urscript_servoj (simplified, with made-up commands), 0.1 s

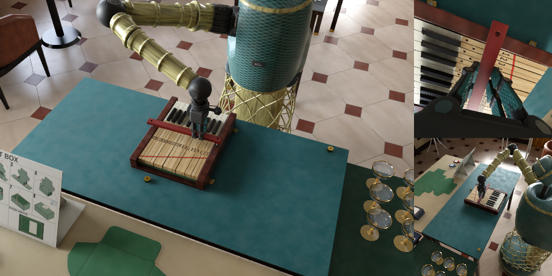R joints 116 47 62 123 -80 -74 163, 606 -156 923, 0 -1 -100, 100 -4 0, 25. Torso joints 587. Base. Camera 1642 158 2050, -66 -18 -73, -28 96 2
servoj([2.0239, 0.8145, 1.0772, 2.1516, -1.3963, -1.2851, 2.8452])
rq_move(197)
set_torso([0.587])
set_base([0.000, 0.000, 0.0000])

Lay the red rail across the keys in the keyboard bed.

servoj([2.0272, 0.8213, 1.0682, 2.1600, -1.3921, -1.2840, 2.8847])
rq_move(255)
set_base([0.000, 0.000, -0.0003])
